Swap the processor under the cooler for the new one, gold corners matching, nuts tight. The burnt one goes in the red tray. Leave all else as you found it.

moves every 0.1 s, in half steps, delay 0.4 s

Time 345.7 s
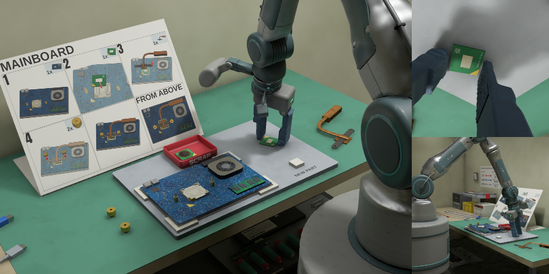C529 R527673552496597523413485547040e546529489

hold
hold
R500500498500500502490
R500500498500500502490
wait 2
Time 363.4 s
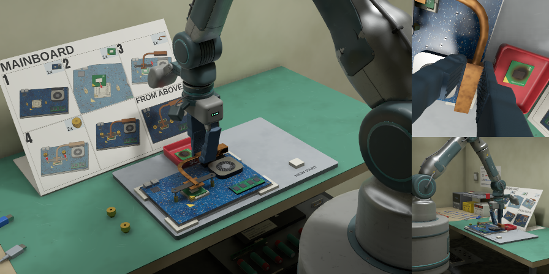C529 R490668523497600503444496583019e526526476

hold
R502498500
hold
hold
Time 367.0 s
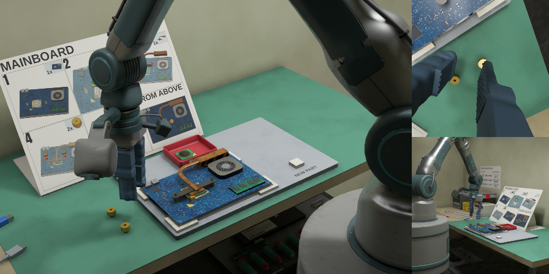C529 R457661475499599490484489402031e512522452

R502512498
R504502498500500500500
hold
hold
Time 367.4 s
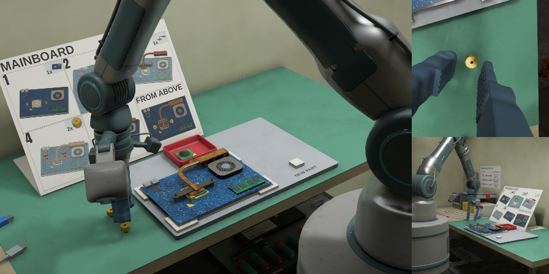C529 R454669471501599488504488401031e505528452

R502506498500500500497
R502516498
R502524498
R502526498
R504520500
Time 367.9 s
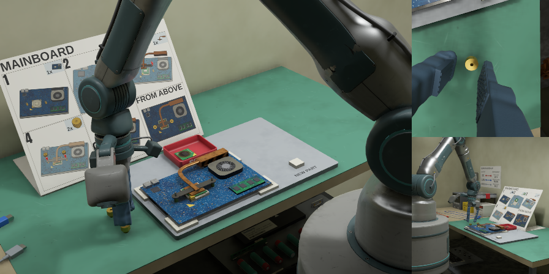C529 R454671471501599488504488401031e504529453

R504512500
hold
R502500500
hold
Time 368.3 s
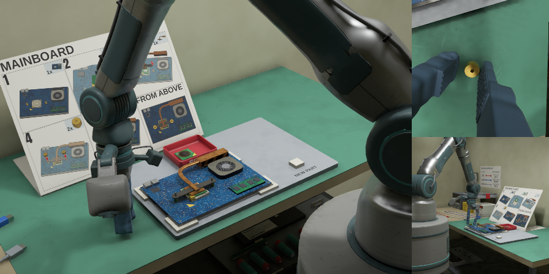C529 R454676471501599488504488401028e501532454

R502498500500500500472
hold
hold
R502496498
R502494498
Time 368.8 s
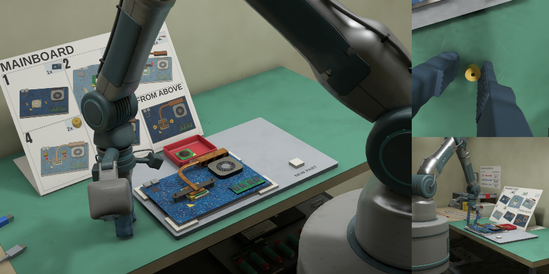C529 R454677471501599488504488401028e501533455

R502488498
R502484498
R502482498
R502484498
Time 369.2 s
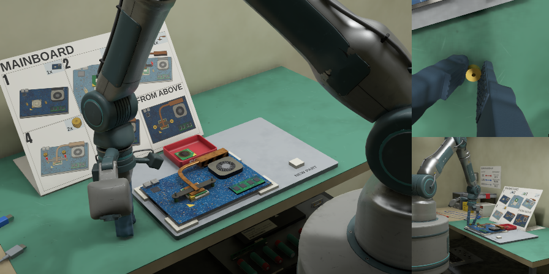C529 R454677471501599488504488401017e501533455

hold
hold
hold
R502488500
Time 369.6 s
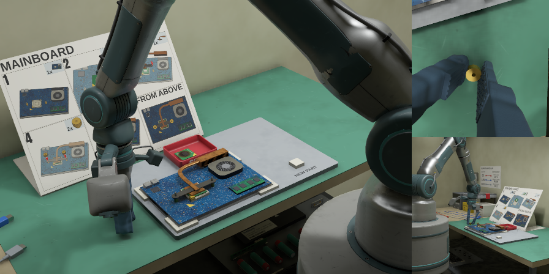C529 R454676471501599488504488401017e502532454

R502478500
R502460498
R504450498
R506444500500492500500
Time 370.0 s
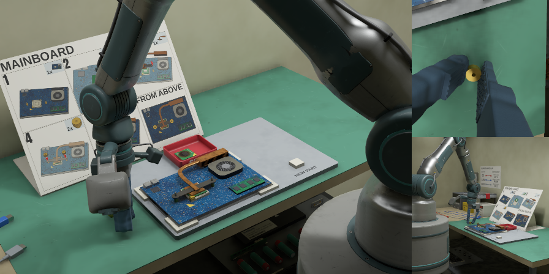C529 R454674471501599487504487401017e502532454

R510448504500478500500
R519462511500450500500
R529476519500424500500
R537490524500404498500
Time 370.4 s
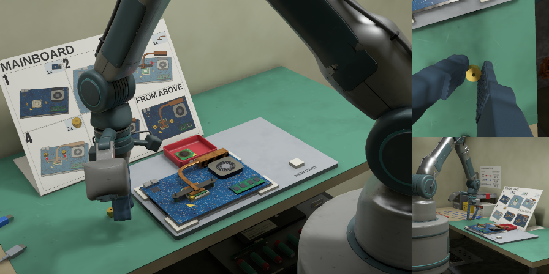C529 R455666471501599488504488401017e505527452

R541496528500392498500
R543500530500386498500
R542500532502384498500
R541498530502384500500
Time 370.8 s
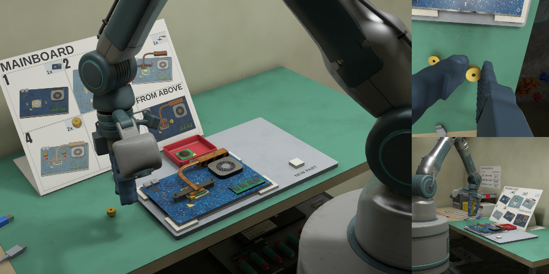C529 R458660473504599488536487408017e510523451

R541498530502384500500
R543498530504384498500
R540500532504386498500
R537498530504390500500
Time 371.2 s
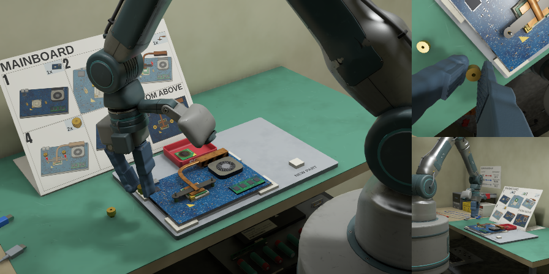C529 R467660481513599495595487471017e511523453

R535498528502398500500
R527498519502422500500
R519498513502448500500
R510498504502474500500
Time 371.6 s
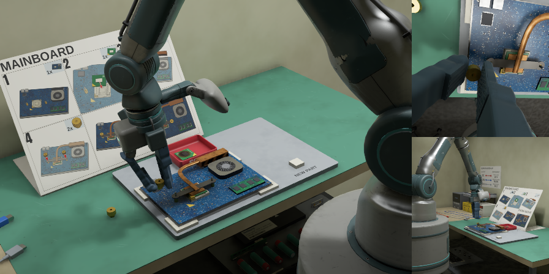C529 R475660487512599507586486550017e515520452

hold
hold
hold
hold
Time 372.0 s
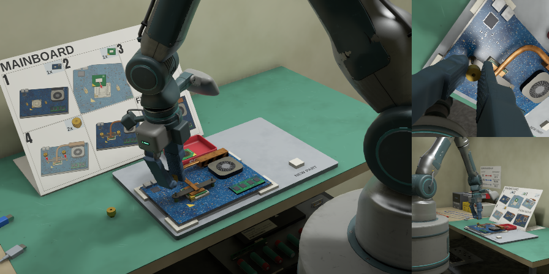C529 R479661491507599512551486585017e519518453

R502502500
R504506500
R504512498
R504516498
R502516498
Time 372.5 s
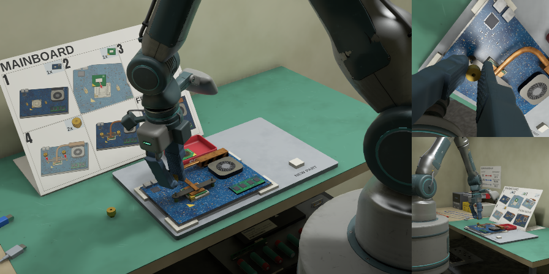C529 R479661491507599513550485585017e519518453

R502510500500500502500
R502504498
hold
hold
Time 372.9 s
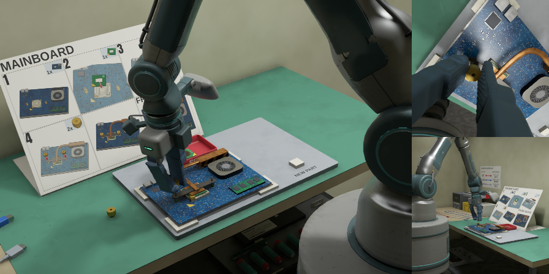C529 R480664491507599512550485585017e518519454

hold
R502498500
R502502500
R502504500
R502506498
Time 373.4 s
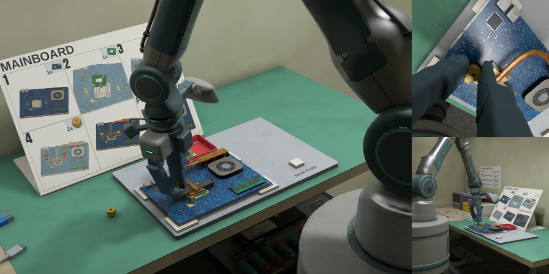C529 R480665491507599512550486585017e517520455

R502506498
R502506498
hold
hold
hold
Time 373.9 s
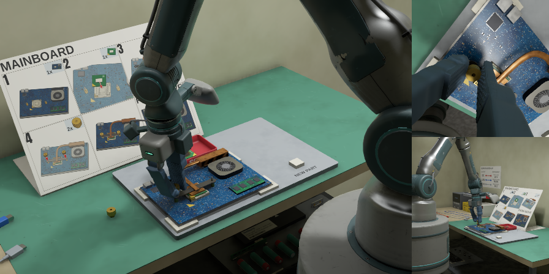C529 R480666491507599512550486585017e516521455

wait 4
R506498496500548500500
R508498494500598500500
R508498490500624500500
R506498490500624500500
R505498488498626500500
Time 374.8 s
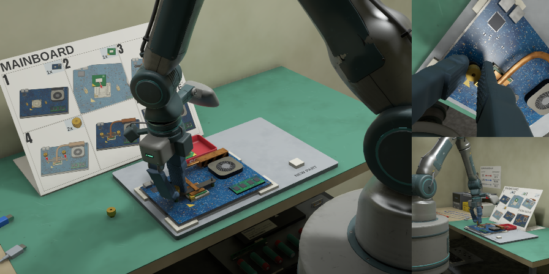C529 R480667491507599512550486585017e515521456

R503498488498626500500
R501498488500624500500
R498498490500616500500
R498498494500576500500
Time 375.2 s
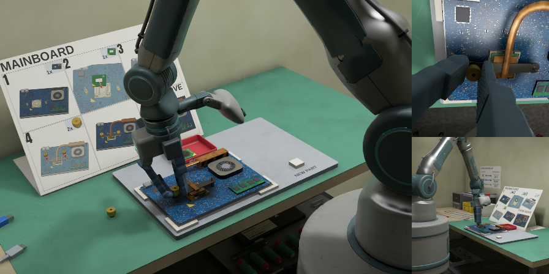C529 R481667489513599504596486526017e514523457

hold
hold
hold
R502498498500500500510
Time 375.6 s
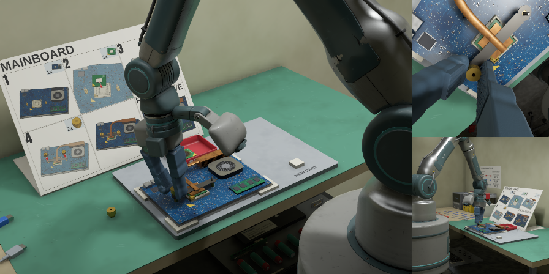C529 R481667487512599493581486443017e515524460

R502498498500500500506
hold
hold
R494496494498500500500
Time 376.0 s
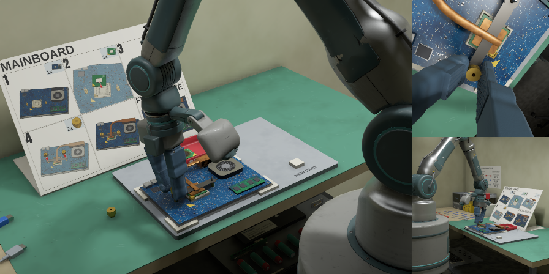C529 R480667487511599491573486433017e515524460

R483494485
R483494479498500498500
R497494480
R514496491
